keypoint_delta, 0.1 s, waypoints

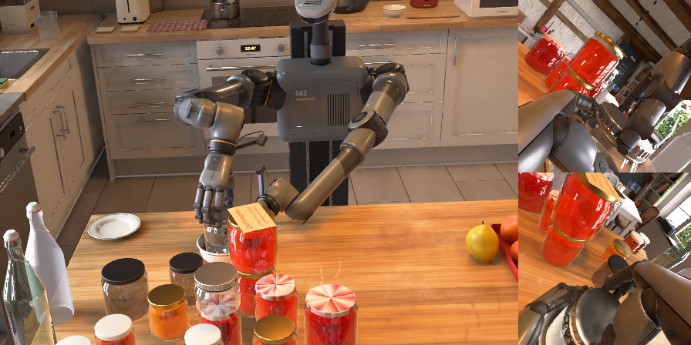R -123 776 1444, -1 100 1, -35 1 -94, 77, tips 16 1 124, 28 94 125, 6 96 125, -17 92 121. L -121 819 1445, -92 13 -38, -37 10 92, 80, tips 16 2 124, 28 -95 125, 6 -95 125, -17 -92 121. Camera 910, -2 42 91, 100 4 0

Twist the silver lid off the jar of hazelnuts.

R499500499483501489521501509t505538497i498477500m500489499r500500500 L501500499506499489494502516t501460497i498524500m500512499r500507500
